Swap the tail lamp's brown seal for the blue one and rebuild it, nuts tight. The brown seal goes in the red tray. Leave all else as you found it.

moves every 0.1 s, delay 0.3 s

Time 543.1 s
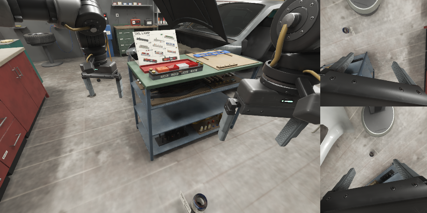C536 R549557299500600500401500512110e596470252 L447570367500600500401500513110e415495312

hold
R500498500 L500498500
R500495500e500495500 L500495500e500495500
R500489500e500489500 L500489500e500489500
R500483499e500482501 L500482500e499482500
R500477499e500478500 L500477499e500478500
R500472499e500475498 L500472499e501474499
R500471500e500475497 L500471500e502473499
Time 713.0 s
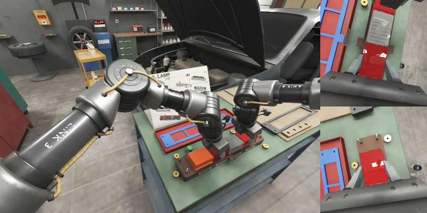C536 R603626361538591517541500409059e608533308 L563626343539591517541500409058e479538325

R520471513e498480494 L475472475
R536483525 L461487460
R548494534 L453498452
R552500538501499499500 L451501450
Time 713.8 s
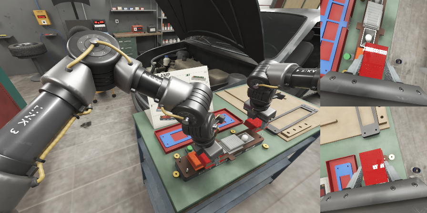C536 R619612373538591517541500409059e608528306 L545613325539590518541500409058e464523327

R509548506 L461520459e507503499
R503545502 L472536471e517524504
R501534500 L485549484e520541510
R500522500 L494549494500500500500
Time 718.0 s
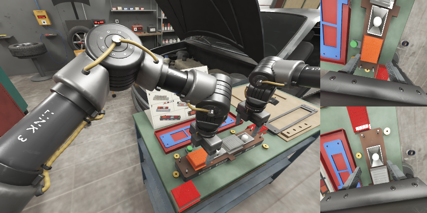C536 R596613360511599505541500409075e612527303 L540614330504600501541500409074e480521319

hold
hold
hold
hold
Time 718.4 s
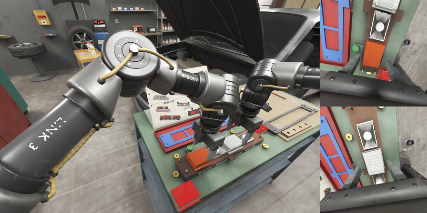C536 R584614352501600501540500408075e613526302 L542615333500600500540500409074e485523317

L500500500
hold
R499501500 L500502500
R499508500 L499508500
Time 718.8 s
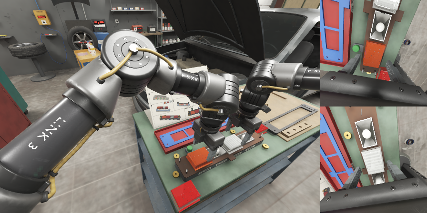C536 R583615352500600500540500408075e613526302 L542615333500600500541500409074e484523317

R499515500 L499515499
R499522500 L499522499
R500524500 L499524500
R500522499 L499521500
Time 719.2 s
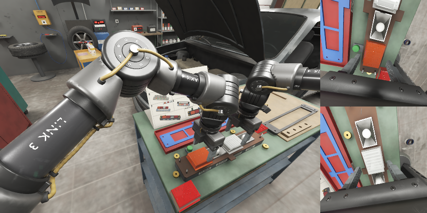C536 R583616352500600500540500408075e613527302 L542616333500600500541500409074e485523317

R500516499 L500515500
L500508499
hold
hold
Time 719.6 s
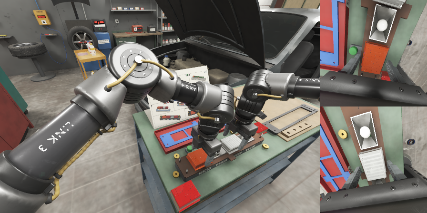C536 R583624352500600500540500408075e614532304 L542624333500600500541500409074e485529318

R500500500
hold
R500500500500499500460 L500500500500500501460
R499500500500499500460 L500500500500500501460
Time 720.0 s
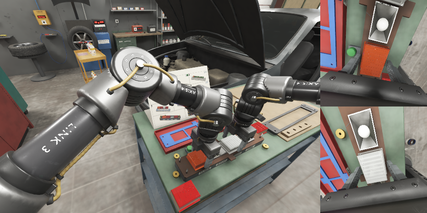C536 R583626352500600500540500408075e614533304 L542626333500600500541500409074e486530319

R499500499500500500460 L500500500500500500460
R500500500500500500460 L500500500500500500460
R500500500500500500490 L500500500500500500490
R500500500500500500490 L500500500500500500490
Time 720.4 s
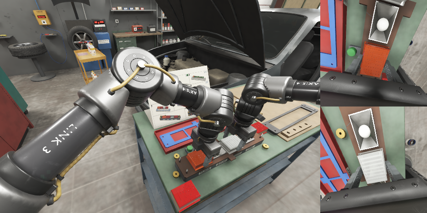C536 R583626352500600500541500409060e614533304 L542626333500600500541500409059e486530318

R500500499500500500490 L500500500500500500490
hold
R500495500 L500495500
R500485500 L500486500
R505473501 L495474499500506500500
R515464502 L486465499500515500500
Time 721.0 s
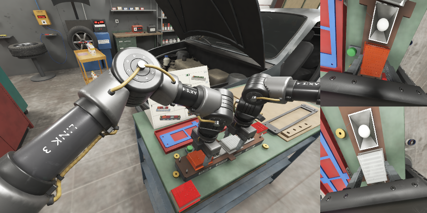C536 R583626352500600500541500409059e614533304 L542626333500600500541500409058e486530318

R531467505e508481488 L472468499500530500500
R549480509e511488488 L459480499500546500500
R563493512e513497490 L448493499499557500500
R568500513e512503493 L444499499499562500500
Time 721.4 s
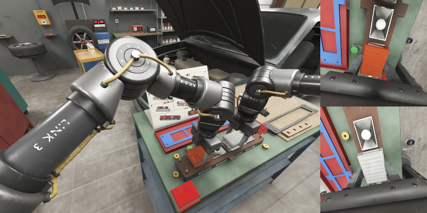C536 R585618352500600500541500409059e615529302 L540618333500600500533500406058e483524318

R568501513 L444501499499562500500
R567500512 L444502498500562501500
R567500511 L451512497500555501500
R567501511 L463529498500542501500e478512513
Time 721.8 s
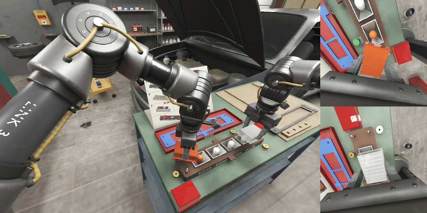C536 R606613356500600500541500409059e619526298 L523614333500600500468500405058e468512320

R559512511500499499500 L478543499499525500500e487533521
R546529510 L490548501e493545524
R527544508e490546517 L497541501500503500500e500539518
R512549503e495546511 L500529500
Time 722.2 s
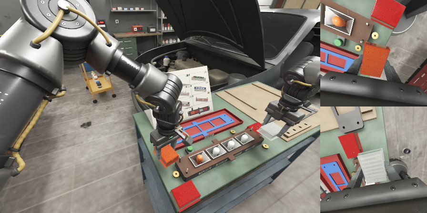C536 R631613360499600500541500409059e619531300 L505618333500600501414501449058e456508322

R503543500 L500515499
R500530498 L500506498
R499517499 L500501499500500500500
hold
